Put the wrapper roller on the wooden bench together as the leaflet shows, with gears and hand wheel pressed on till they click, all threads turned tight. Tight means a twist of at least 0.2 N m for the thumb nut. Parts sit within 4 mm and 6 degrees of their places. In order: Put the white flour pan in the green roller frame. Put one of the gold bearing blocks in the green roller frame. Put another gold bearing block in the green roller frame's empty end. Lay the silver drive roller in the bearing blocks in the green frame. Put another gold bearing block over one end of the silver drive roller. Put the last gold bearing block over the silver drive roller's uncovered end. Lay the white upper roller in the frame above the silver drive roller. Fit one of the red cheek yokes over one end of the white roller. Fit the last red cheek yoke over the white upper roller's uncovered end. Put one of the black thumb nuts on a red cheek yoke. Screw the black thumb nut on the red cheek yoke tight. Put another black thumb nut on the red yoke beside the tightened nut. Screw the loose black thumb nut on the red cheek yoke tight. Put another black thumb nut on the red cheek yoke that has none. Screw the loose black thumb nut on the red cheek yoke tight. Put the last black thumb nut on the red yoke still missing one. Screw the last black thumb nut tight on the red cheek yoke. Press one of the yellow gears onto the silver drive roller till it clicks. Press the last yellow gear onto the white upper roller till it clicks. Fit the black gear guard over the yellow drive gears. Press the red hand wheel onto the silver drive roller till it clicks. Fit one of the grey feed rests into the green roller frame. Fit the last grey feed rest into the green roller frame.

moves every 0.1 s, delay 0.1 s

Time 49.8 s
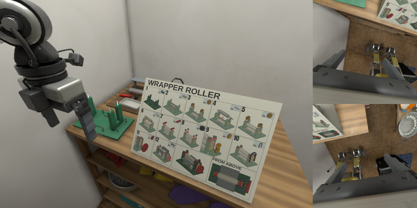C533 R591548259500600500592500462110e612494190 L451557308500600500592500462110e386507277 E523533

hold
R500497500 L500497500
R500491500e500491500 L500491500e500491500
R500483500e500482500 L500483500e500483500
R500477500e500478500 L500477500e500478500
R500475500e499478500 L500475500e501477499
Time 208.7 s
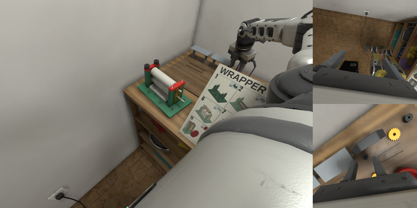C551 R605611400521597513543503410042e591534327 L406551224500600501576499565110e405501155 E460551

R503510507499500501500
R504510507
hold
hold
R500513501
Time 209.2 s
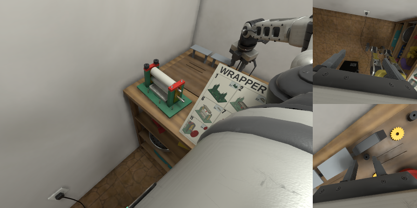C551 R605610400518597516543507410043e593532324 L406551224500600500576500565110e404501153 E460551

hold
R500512500 L501499503
R500511500
R500510500
R500509500
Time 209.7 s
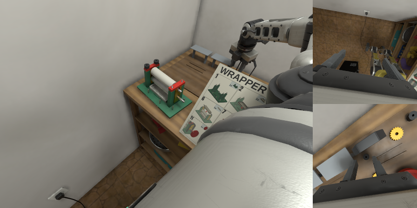C551 R604610399518597516543506410043e593532323 L406550224500600500576500565110e404501153 E460551

R500508500
R500507500
R499506499
hold
R500504500
R500503500498499499495
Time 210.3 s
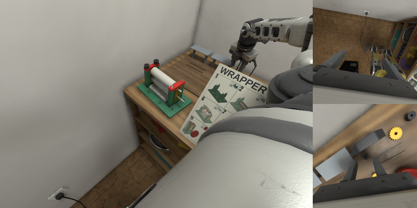C551 R604610398519597515542505410044e593532323 L406550224500600500576500565110e404501152 E460551

R499500499498496499500
R498497497499492498500 L501500501
R497497496499487498500
R497497496499483498500
R496499496500481498500
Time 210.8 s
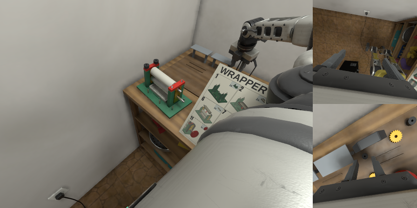C551 R603609397519597516556502417039e595530320 L406550224500600500576500565110e403501152 E460551

R497499496500481498500
R497499496500482498500
R497501496500482497500
R497505497501483497500
R499510499500485497500
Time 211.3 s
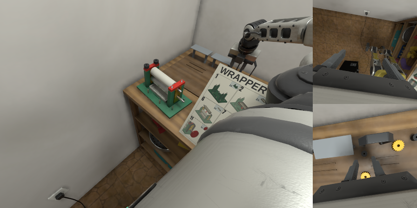C551 R602608395517596522579500439039e598528316 L406550224500600500576500565110e403501152 E460551

R502518503500491498500
R503523506
R502522505
R502516504
hold
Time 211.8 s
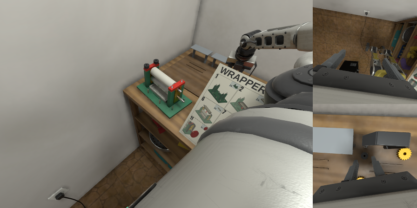C551 R602618396517595525587497451039e595531320 L406550224500600500576500565110e403501152 E460551

R501502501
hold
hold
hold
hold
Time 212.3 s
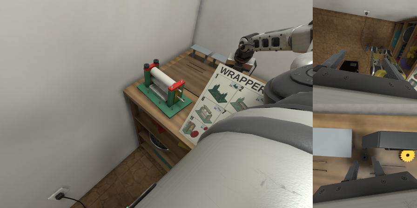C551 R603620397517595525587498451039e595532320 L406550224500600500576500565110e403501152 E460551

hold
hold
hold
hold
hold
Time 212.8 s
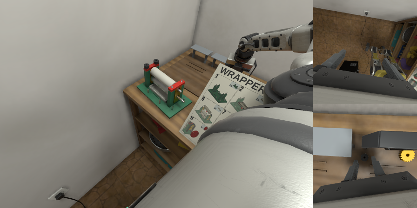C551 R603620397517595525587498451039e595532320 L406550224500600500576500565110e403501152 E460551

hold
hold
R501504501500500502500
R502508503
R502512504501500502500
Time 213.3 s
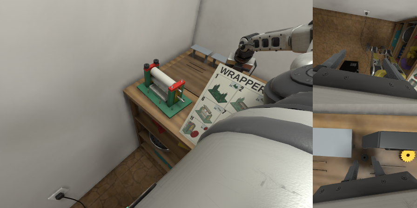C551 R603621397515596525587499450039e594533321 L406550224500600500576500565110e403501152 E460551

R502512505
R502510503
R501508502
R501505501
hold
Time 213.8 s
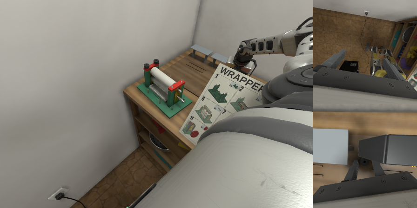C551 R604626399514596526587501451039e591536324 L406550224500600500576500565110e403501152 E460551

hold
R500500500
R500500500500500500480
hold
hold
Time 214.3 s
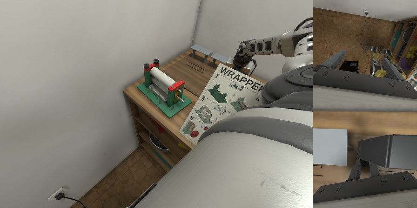C551 R604626399514596526587501451023e591536324 L406550224500600500576500565110e403501152 E460551

hold
R499500500500500500493
R499500500500500500504
R500500500
R500495498
R498486496
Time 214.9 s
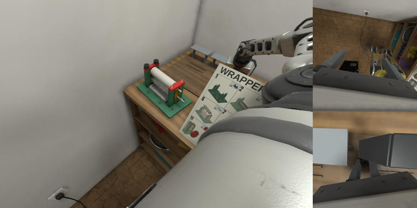C551 R604625399514596526587501451023e591535323 L406550224500600500576500565110e403501152 E460551

R496473493
R494461490
R483457488499498501500
R467459489499493501500
R452468492498489500500
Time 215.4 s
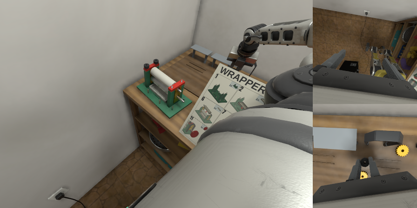C551 R596606394512596526589501455023e600526314 L406550224500600500576500565110e403501152 E460551

R443477494498487500500
R439483494498485501500
R438485492498484501500
R438486489499484500500
R438487486499484500500
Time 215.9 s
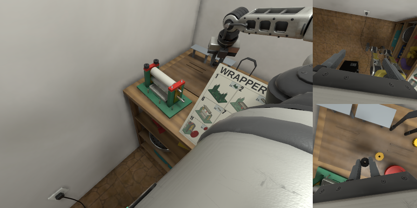C551 R563596389505597526598500481023e599527316 L406550224500600500576500565110e403501152 E460551

R439488484499484501500
R440490481499484501500
R440491478500484501500
R441492476500484501500e484505516
R442494473500484500500e481504518
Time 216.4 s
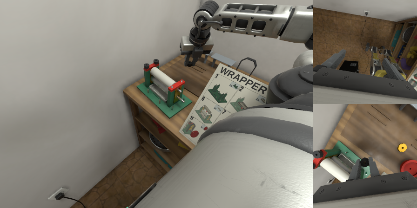C551 R531591378496597525599501511023e592530323 L406551224500600500576500565110e403501152 E460551

R443496471501484500500e478503519
R445498468501484501500e477506517
R446499466501484501500e475508517
R449500465501484501500e472507517
R454501466501486500500
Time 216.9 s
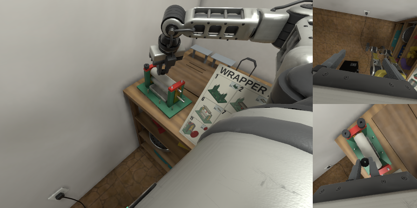C551 R501589361488596525592501540023e578533333 L406550224500600500576500565110e403501152 E460551

R463501471501489500500
R473502477501491501500
R484501486500495501500
R494501494500498500500
R499500500
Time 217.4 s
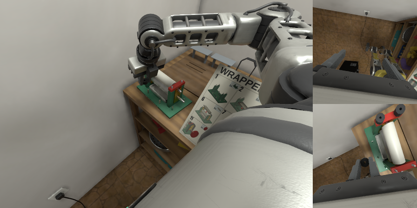C551 R488590350485596525585500552023e569536337 L406550224500600500576500565110e403501152 E460551

hold
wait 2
B500501498
B500501488
B500500470
R501500501 L501500501 B500499454
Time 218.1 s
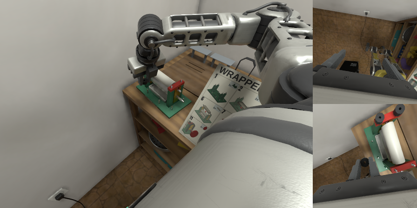C551 R489590351485596525585500552023e571536336 L406550224500600500576500564110e402501154 E460551

R502500501 B500500445
L500500501 B500500447
R500500499 B500500457
B500500474
hold
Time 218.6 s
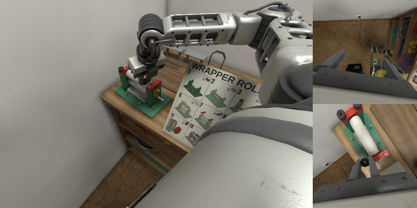C551 R489590351485596525585500552023e570535337 L406550224500600500576500565110e403500153 E460551

R499500500 L500500498
hold
R499500500
hold
hold
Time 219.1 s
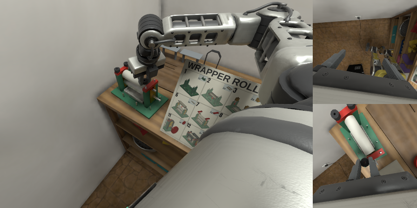C551 R489590351485596525585500552023e569536337 L406550224500600500576500565110e403501152 E460551

hold
R502504498
R503507496
R503507497
R501506499500501500500
R500505500500506500500
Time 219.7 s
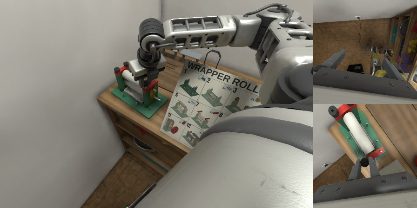C551 R489592350485596525585500552023e570536337 L406550224500600500576500565110e403501152 E460551

R500503500500512500500
R501503500500521500500
R500503500500530500500
R500503501500540500500
R501502500500547500500
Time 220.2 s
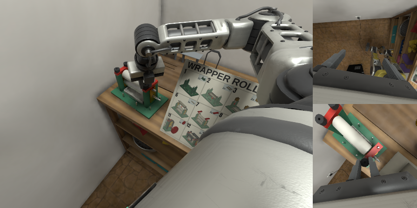C551 R490594350495596529599500516023e563539339 L406550224500600500576500565110e403501152 E460551

R501501500500548500500
R501501500500546500500
R500500500500545500500
R500500499500546500500e481501503
R500500499500546500500e483495503
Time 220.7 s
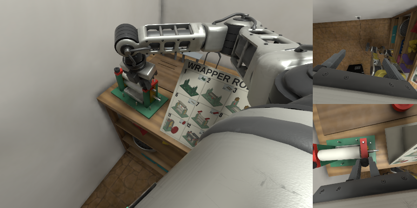C551 R490594349519596522576500435023e551542341 L406550224500600500576500565110e403501152 E460551

R500500499500545500500e487489503
R500500499500545500500e489487503
R500500499500542500500e494490502
R500500500500526500500
R499500500500509500500
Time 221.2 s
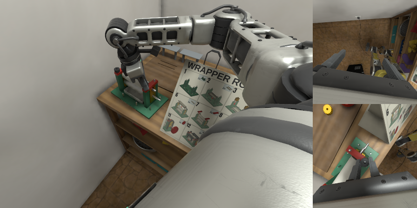C551 R490595349529596501506500400023e546537342 L406551224500600500576500564110e403501152 E460551

hold
hold
R500500500500500500510
hold
R500501500500500503500
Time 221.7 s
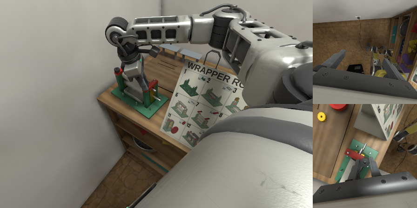C551 R490595349529596500502500400033e546538342 L406551224500600500576500565110e403501152 E460551

R500501500500500508500
R500501501500500512500
R499501501500500514492
R499501500500500514500
R499500500500500513500
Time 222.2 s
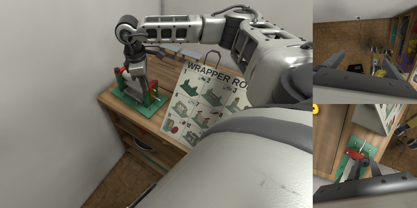C551 R490595349511599500502500400025e557538341 L406551224500600500576500565110e403501152 E460551

R499500499500500510500
R500501497
R504501496
R510501497
R512501499
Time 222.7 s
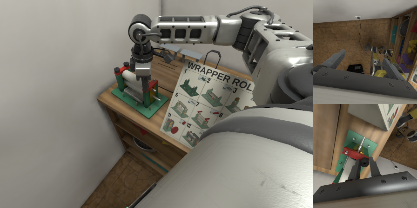C551 R491595349500600501502501400026e563538339 L406551224500600500576500565110e403501152 E460551

R508500503
R496500505
R480500504
R476500501
R486500497
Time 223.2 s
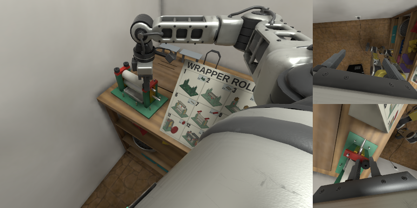C551 R488596349501600499503499400026e558539340 L406551224500600500576500565110e403501152 E460551

R503500495
R519500496
R523500499
R514500503
R498500504
